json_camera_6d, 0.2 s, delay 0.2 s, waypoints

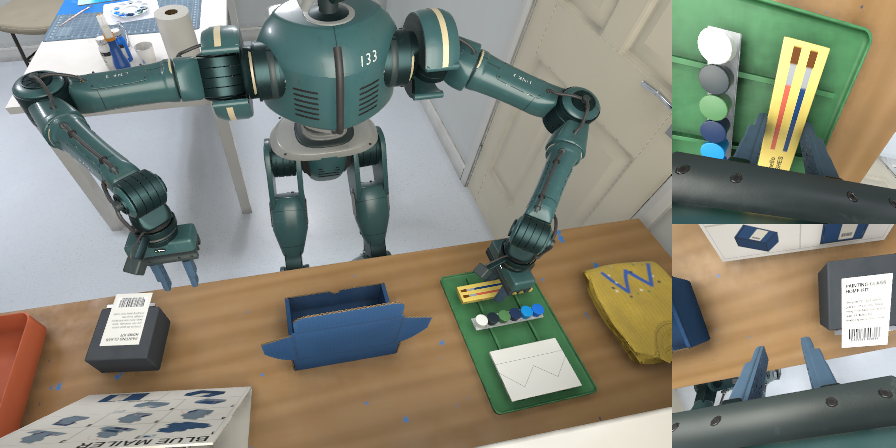R -297 109 759, 4 75 66, -99 14 -10, 40. L 366 147 915, 0 61 79, -19 -78 60, 38. Base. Camera 1576, 0 -62 -79
{"right": {"position": [-0.297, 0.109, 0.759], "rotation": [0.165, 0.645, -0.746, -0.985, 0.139, -0.098], "gripper": 0.040}, "left": {"position": [0.366, 0.147, 0.915], "rotation": [-0.981, 0.155, -0.118, -0.195, -0.778, 0.597], "gripper": 0.038}, "base": [0.000, 0.000, 0.000]}

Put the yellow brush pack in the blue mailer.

{"right": {"position": [-0.296, 0.109, 0.759], "rotation": [0.166, 0.641, -0.749, -0.985, 0.136, -0.102], "gripper": 0.040}, "left": {"position": [0.356, 0.116, 0.876], "rotation": [-0.981, 0.155, -0.118, -0.195, -0.778, 0.598], "gripper": 0.026}, "base": [0.000, 0.001, 0.001]}
